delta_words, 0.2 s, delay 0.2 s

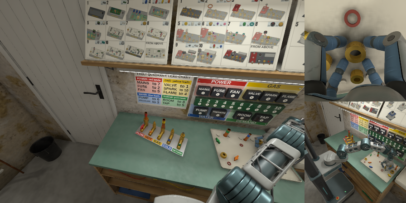R 752 713 379, 0 100 0, -29 0 96, 52, tips 0 -36 157, 35 0 157, 0 36 157, -35 0 157. Base. Camera 735, 0 61 79, 100 0 0

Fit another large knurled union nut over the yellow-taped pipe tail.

R right 0 close 13t500509500i494500500m500494500r508500500 B500500500
